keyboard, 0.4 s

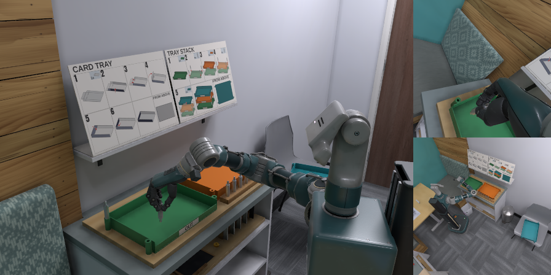R -141 607 964, -16 99 0, -99 -16 1, 5, tips 15 36 124, 21 52 125, 3 60 125, -13 52 121, -28 54 109. Base. Camera 1566, 0 36 93, 100 0 0

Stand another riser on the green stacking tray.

> a29 f15 s35 q2 x5
